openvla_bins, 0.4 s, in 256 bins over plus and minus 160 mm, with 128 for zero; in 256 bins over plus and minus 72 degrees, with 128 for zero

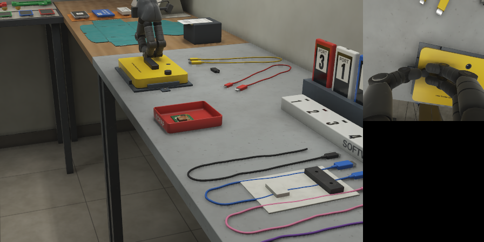R -102 -201 1543, 0 93 37, 45 33 -83, 6, tips 0 -15 158, 15 14 160, -15 15 160. Base. Camera 1278, -1 -93 -37

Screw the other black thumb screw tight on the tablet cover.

130 128 128 128 194 154 0 128 128 128 128 128 128 128 128 128 128 128 128
